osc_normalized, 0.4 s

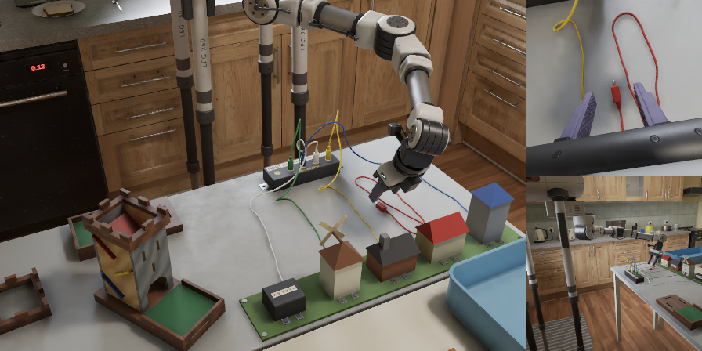R 757 77 53, -46 -7 -88, -17 99 1, 52. Base. Camera 1677 -572 843, -77 30 -56, 37 93 -2

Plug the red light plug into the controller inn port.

[0.005, -0.003, -0.078, -0.003, 0.003, 0.000, 0.64, 0.000, 0.000, 0.000]
